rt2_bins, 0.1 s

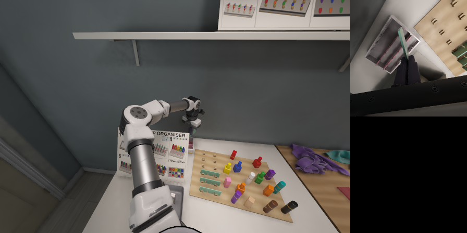R 839 -34 180, 0 -1 -100, -62 -79 1, 2. Base. Camera 258 9 711, 82 8 -57, 10 -99 0

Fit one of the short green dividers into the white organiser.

0 131 138 128 128 127 142 255 128 128 128
